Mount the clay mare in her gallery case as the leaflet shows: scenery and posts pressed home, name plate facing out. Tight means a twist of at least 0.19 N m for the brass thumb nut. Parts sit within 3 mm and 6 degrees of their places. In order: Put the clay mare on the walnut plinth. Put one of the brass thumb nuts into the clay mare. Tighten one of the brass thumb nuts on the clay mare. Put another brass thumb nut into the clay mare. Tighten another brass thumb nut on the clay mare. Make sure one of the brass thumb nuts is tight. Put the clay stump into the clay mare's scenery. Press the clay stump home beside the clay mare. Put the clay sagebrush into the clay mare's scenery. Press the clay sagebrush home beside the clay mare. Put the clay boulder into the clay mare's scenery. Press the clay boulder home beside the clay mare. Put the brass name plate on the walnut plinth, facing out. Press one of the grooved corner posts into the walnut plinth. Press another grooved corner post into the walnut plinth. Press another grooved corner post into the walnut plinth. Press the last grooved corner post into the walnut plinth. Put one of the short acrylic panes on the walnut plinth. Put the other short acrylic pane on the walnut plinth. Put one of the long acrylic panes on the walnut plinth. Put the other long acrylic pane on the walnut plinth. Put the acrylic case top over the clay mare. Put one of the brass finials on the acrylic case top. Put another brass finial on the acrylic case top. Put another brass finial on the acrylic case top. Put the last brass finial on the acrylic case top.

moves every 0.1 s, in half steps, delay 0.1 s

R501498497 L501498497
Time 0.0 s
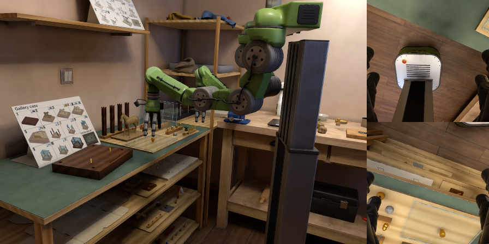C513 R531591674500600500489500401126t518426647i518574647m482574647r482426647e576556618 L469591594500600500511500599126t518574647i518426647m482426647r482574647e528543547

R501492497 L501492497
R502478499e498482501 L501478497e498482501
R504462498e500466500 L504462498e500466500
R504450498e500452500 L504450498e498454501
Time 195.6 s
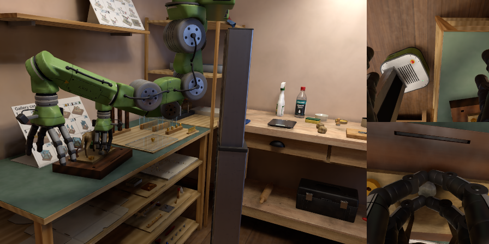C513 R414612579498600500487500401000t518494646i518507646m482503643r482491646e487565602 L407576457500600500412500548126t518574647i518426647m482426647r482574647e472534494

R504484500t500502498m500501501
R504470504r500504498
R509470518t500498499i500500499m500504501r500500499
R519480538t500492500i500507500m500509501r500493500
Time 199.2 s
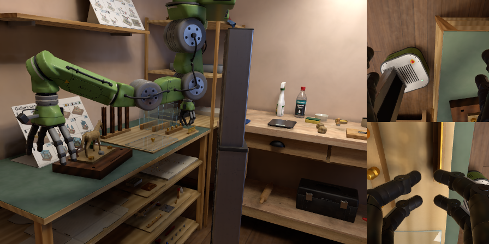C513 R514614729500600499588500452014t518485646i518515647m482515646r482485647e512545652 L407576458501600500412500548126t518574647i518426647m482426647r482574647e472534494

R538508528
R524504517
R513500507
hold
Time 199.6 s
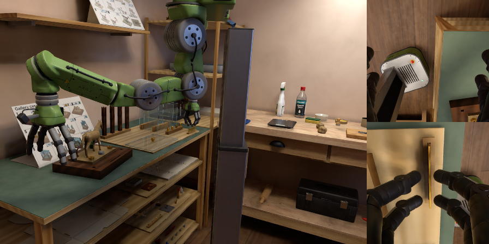C513 R521616735500600499588500452014t518485646i518515647m482515646r482485647e515542659 L407576458501600500412500548126t518574647i518426647m482426647r482574647e472534494

hold
hold
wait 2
R501500497
hold
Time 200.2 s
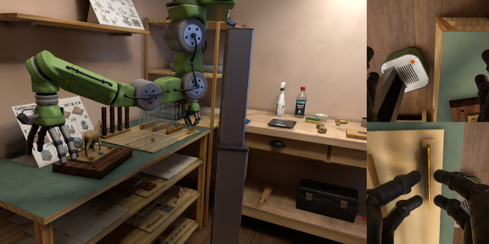C513 R521616735500600500588500452014t518485646i518515647m482515646r482485647e515542659 L407576458501600500412500548126t518574647i518426647m482426647r482574647e472534494

R501498497
hold
hold
R503514496
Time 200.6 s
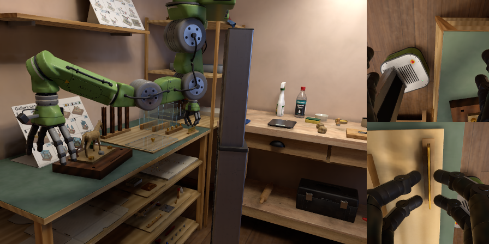C513 R521616735500600500588500452014t518485646i518515647m482515646r482485647e515543659 L407576458501600500412500548126t518574647i518426647m482426647r482574647e472534494

R504528496
R504532496
R504526498
R501516497
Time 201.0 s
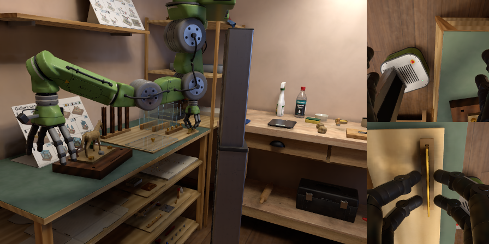C513 R521621735500600500588500452014t518485646i518515647m482515646r482485647e516544659 L407576458501600500412500548126t518574647i518426647m482426647r482574647e472534494

hold
hold
Rt500503500i500497500m500498500r500503500
Rt500505500i500494500m500495500r500505500
Rr500505500
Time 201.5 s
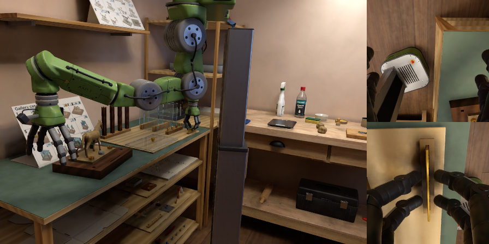C513 R521623735500600500588500452012t518486646i518514647m482514647r482486647e516544659 L407576457501600500412500548126t518574647i518426647m482426647r482574647e472534494

Rt500505500i500494500m500495500r500505500
Rt500505500i500494500m500495500r500505500
Rt500505500i500495500m500495500r500505500
Rt501500500i500499499m500495500r500505500
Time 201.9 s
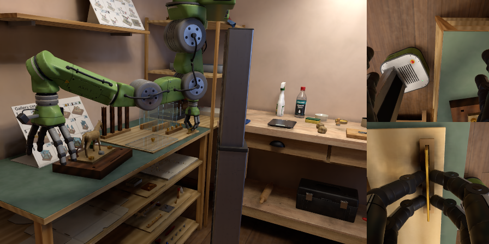C513 R521623735500600500588500452000t518492647i518508648m482509647r482491647e516544659 L407576458501600500412500548126t518574647i518426647m482426647r482574647e472534494

Rt500504498i500493496m500495497r500505497
Rt500509496i500485493m500488494r500512494
Rt500514493i500479489m500482490r500519489
Rt500514493m500481490r500519490
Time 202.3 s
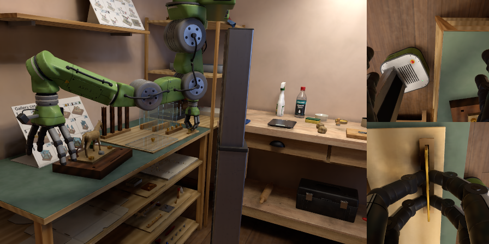C513 R521623735500600500588500452000t518493647i518507647m482507646r482493646e516544659 L407576458501600500412500548126t518574647i518426647m482426647r482574647e472534494

hold
Rm500482491
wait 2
R504480498
R502458499
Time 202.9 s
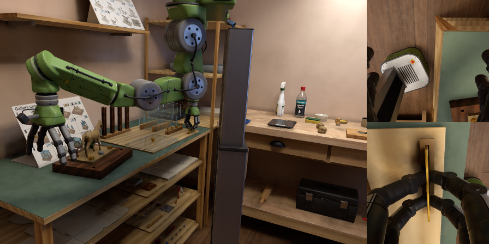C513 R521623734500600500588500452000t518493646i518507646m482507646r482493646e516544659 L407576458501600500412500548126t518574647i518426647m482426647r482574647e472534494

R496430497
R490410494
R476398487
R459400480
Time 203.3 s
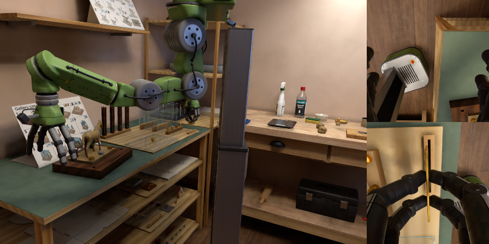C513 R519607734500600501588500452000t518493646i518507646m482507646r482493646e515542657 L407576458500600500412500548126t518574647i518426647m482426647r482574647e472534494

R438412470
R423424462
R414442453
R410454449497498499500
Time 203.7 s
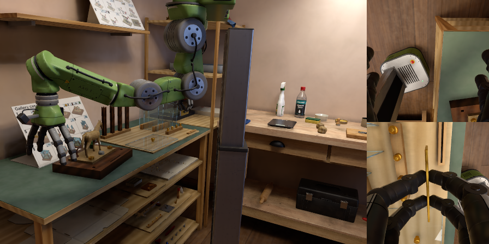C513 R506590728500600501588500452000t518493646i518507646m482507646r482493646e511538651 L407576458500600500412500548126t518574647i518426647m482426647r482574647e472534494

R406464442
R405470440498498501500
R407476435498498501500
R408480432498498501500
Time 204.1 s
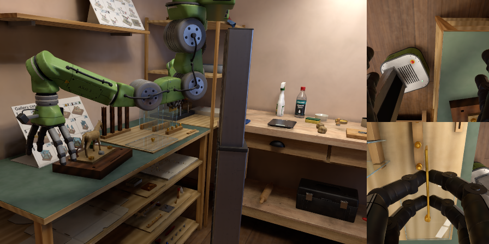C513 R486583716501600501588500453000t518493646i518507646m482507646r482493646e505537643 L407576457501600500412500548126t518574647i518426647m482426647r482574647e472534494

R410482431498496501500
R409484429
R412484427500498500500
R413486425500498500500
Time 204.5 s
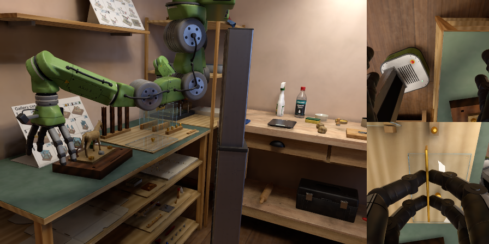C513 R468580701501600501589500455000t518493646i518507646m482507646r482493646e501537635 L407576457501600500412500548126t518574647i518426647m482426647r482574647e472534494

R414486422500496500500
R418488420
R420490417498496501500
R422490416499496503500
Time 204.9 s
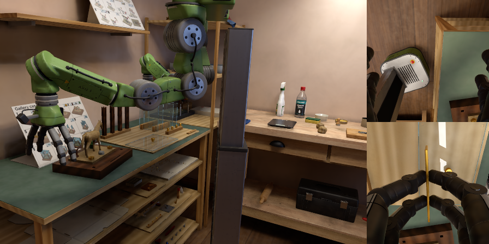C513 R450577685502600502590499457000t518493646i518507646m482507646r482493646e498537628 L407576457501600500412500548126t518574647i518426647m482426647r482574647e472534494

R425490412499496503500
R430490410498494501500
R434492408498494501500
R437494406498494501500
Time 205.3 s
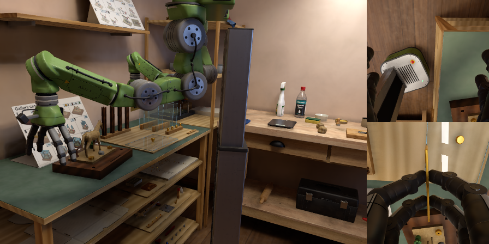C513 R435575666501600502592500460000t518493646i518507646m482507646r482493646e494537623 L407576457501600500412500548126t518574647i518426647m482426647r482574647e472534494

R442494402497494504500
R449494398497494504500
R458494394496494502500
R466496392498494501500
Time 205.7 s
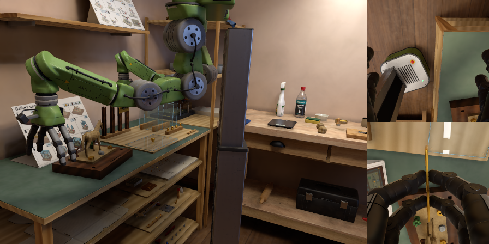C513 R423574645500600502593501464000t518493646i518507646m482507646r482493646e491538618 L407576457501600500412500548126t518574647i518426647m482426647r482574647e472534494

R476498389498492501500e495498476
R484500387498492501500e499498476
R493504387496494502500e502502477
R502510387496494500500e505508475
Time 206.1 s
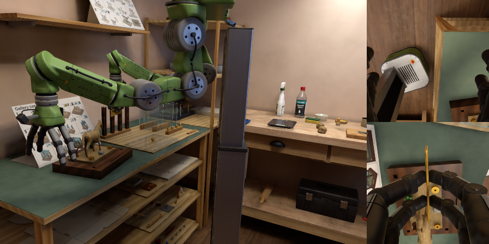C513 R418574622500600502595501469000t518493646i518507646m482507646r482493646e491537613 L407576457501600500412500548126t518574647i518426647m482426647r482574647e472534494

R509514388e511508477
R514522390498496501500e513508478
R521534394498496501500e517512480
R524546401497496499500e516518483
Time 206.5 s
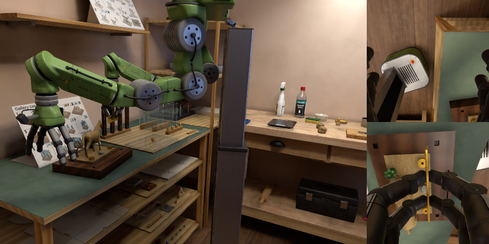C513 R421579595500600501596500472000t518493646i518507646m482507646r482493646e494539607 L407576457501600500412500548126t518574647i518426647m482426647r482574647e472534494

R527560411
R526576422498498501500
R522588440
R517594458
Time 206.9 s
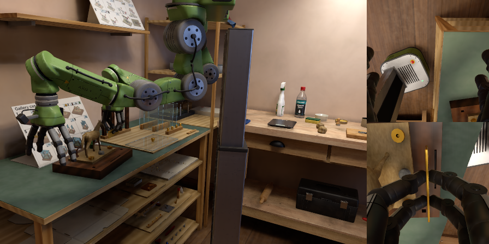C513 R426594579500600501596500474000t518493646i518507646m482507646r482493646e497548604 L407576457501600500412500548126t518574647i518426647m482426647r482574647e472534494

R513584476
R508568489
R505550497
R503534501
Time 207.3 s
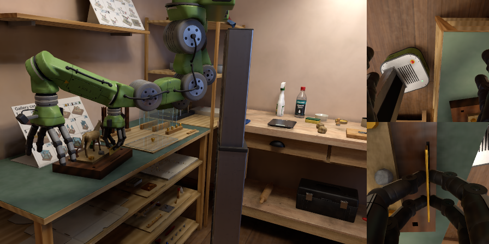C513 R428609575500600501596500474000t518493646i518507646m482507646r482493646e499554604 L407576457501600500412500548126t518574647i518426647m482426647r482574647e472534494

R502518504
hold
Rt500514493i501481491m501482491r501518491
hold
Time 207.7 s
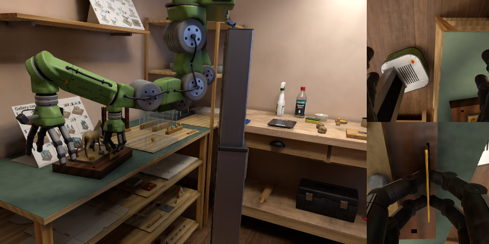C513 R428612575500600500596500474000t518493646i518507647m482507646r482493646e499555604 L407576457501600500412500548126t518574647i518426647m482426647r482574647e472534494

hold
hold
hold
R504498503
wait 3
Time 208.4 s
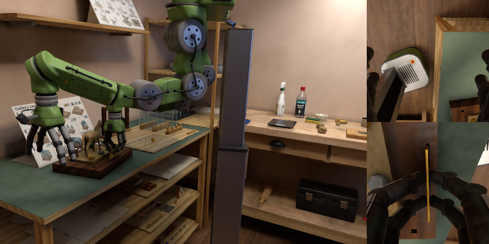C513 R428612575500600500596500474000t518493646i518507647m482507646r482493646e499555604 L407576457501600500412500548126t518574647i518426647m482426647r482574647e472534494

R502502504496500500500
R502506504492500502500
R502508504492500502500
R503506501492500502500
hold
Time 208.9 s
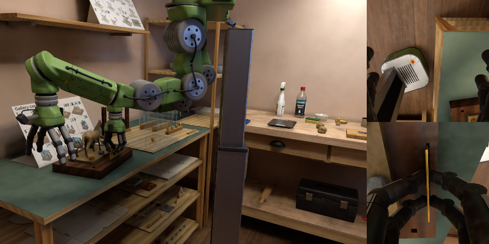C513 R428613575499600496596499474000t518493646i518507647m482507646r482493646e500556605 L407576457501600500412500548126t518574647i518426647m482426647r482574647e472534494

R504500503
hold
hold
hold
R503502501
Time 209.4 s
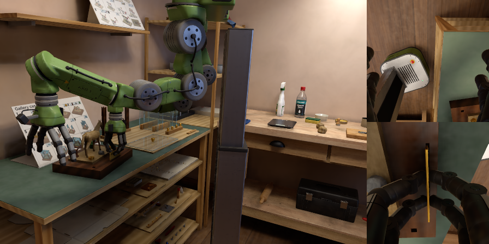C513 R428613575499600494596499474000t518493646i518507647m482507646r482493646e501556606 L407576457501600500412500548126t518574647i518426647m482426647r482574647e472534494

R504506500
R504508503
R503504505
R503502505
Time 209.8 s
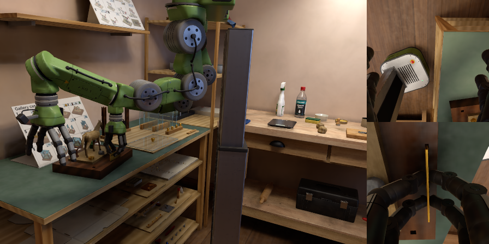C513 R428615575499600494596499474000t518493646i518507647m482507646r482493646e501557606 L407576457501600500412500548126t518574647i518426647m482426647r482574647e472534494

R503500501503500501500
R502502499504500500500
R502502499504500498500
R503500501504500498500
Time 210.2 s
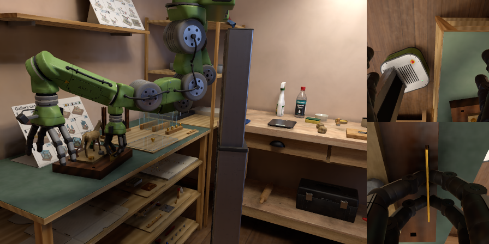C513 R428615575500600496596499474000t518493646i518507647m482507646r482493646e501557605 L407576457501600500412500548126t518574647i518426647m482426647r482574647e472534494

R502500499504500500500
R502502499
R502504499502500499500
R501506502502500499500
